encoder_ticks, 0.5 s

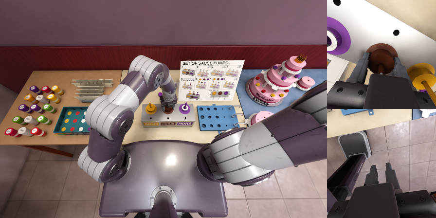R joints 71 -13 33 125 0 36 -71, 139 -414 317, 0 0 -100, 0 -100 0, 21. L joints -32 40 34 80 1 26 -133, 415 -31 128, 0 0 -100, -27 96 0, 53. Torso joints 844. Base. Head 0 62. Camera 7 -3 881, 47 0 -88, 0 -100 0
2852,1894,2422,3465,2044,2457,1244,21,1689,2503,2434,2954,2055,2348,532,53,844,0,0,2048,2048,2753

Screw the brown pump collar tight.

2852,1896,2422,3463,2044,2457,1244,21,1689,2505,2434,2954,2053,2348,511,65,844,0,0,2048,2048,2753
